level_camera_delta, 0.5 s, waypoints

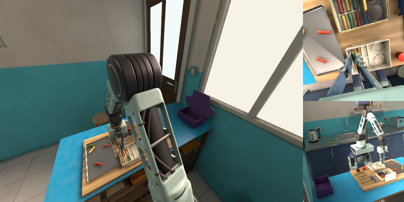R -196 584 415, -1 100 0, 87 1 49, 12. Base. Camera 687, 0 51 86, 100 0 0

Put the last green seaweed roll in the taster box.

R544517517500502499499 B500500500
